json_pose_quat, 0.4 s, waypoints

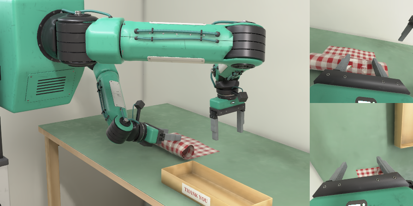R 605 -277 111, 7 -1 -100, -99 11 -7, 95. L 535 -78 65, 96 -12 -24, -12 -99 1, 69. Base. Camera -565 -1323 611, 62 75 -25, 77 -63 1
{"right": {"position": [0.605, -0.277, 0.111], "rotation": [0.025, -0.667, 0.745, -0.027], "gripper": 0.095}, "left": {"position": [0.535, -0.078, 0.065], "rotation": [0.041, 0.787, -0.047, 0.614], "gripper": 0.069}, "base": [0.000, 0.000, 0.000]}

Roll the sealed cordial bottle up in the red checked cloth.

{"left": {"position": [0.592, -0.087, 0.055], "rotation": [0.039, 0.788, -0.044, 0.613]}, "base": [0.000, -0.001, 0.000]}
